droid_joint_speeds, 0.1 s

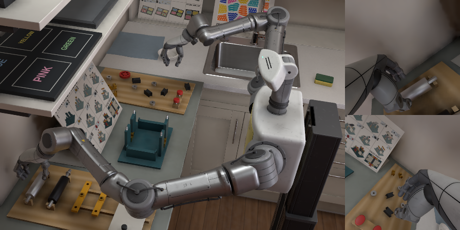R joints 59 116 -55 131 86 -50 43, 511 -477 210, -1 0 -100, 100 0 -1, 28, tips 15 29 134, 25 73 135, 6 72 135, -11 74 132. L joints 69 38 -47 67 49 -71 37, 864 245 90, 0 0 -100, -100 1 0, 52, tips 13 -17 134, 25 -85 136, 6 -85 135, -11 -86 131. Torso joints 723. Base. Camera 222 1268 1235, 12 -79 -60, -98 -20 6

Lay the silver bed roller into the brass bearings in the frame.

[0.00, 0.00, 0.00, 0.00, 0.00, 0.00, 0.00, 0.73, 0.000, 0.000, 0.000, 0.000, 0.000, 0.000, 0.000, 0.000, 0.000, 0.000, 0.000, 0.000, -0.08, -0.01, -0.01, 0.02, -0.05, 0.05, 0.03, 0.51, 0.000, 0.000, 0.000, 0.000, 0.000, 0.000, 0.000, 0.000, 0.000, 0.000, 0.000, 0.000, -0.001, 0.000, 0.000, 0.00]
